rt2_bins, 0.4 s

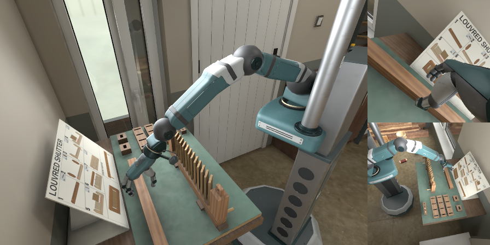R 241 716 89, 0 0 -100, 26 96 0, 62, tips 15 8 124, 21 85 125, 4 85 125. Base. Camera -226 881 649, 66 -53 -53, -65 -76 -5

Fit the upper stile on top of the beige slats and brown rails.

0 128 129 109 128 128 128 90 128 128 128 128 128 128 128 128 128 128 128 128
